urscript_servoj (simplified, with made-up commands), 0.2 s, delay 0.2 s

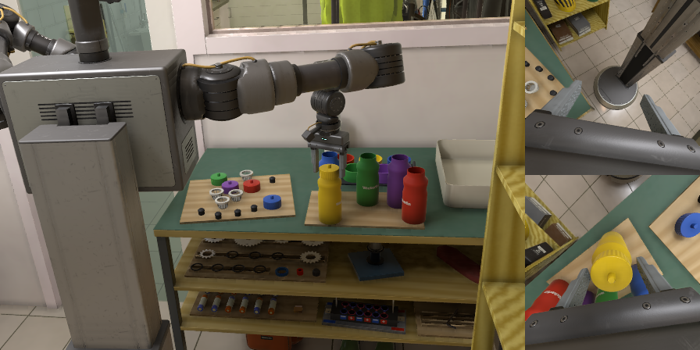R joints 97 72 -112 112 -75 -3 157, 403 -488 171, 0 0 -100, 48 88 0, 75. L joints 113 27 -125 125 -28 31 -127, 327 81 289, -49 -42 -77, -65 76 0, 95. Torso joints 927. Base. Camera -1056 -476 830, 90 11 -41, 9 -99 -7
right: servoj([1.6959, 1.2560, -1.9547, 1.9493, -1.3124, -0.0573, 2.7481])
right: rq_move(82)
left: servoj([1.9750, 0.4683, -2.1824, 2.1880, -0.4863, 0.5400, -2.2142])
left: rq_move(35)
set_torso([0.927])
set_base([0.000, 0.000, 0.0000])

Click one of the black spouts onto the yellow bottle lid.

right: servoj([1.7350, 1.2623, -1.9479, 1.9665, -1.3495, -0.0350, 2.7603])
set_base([0.000, 0.000, -0.0004])
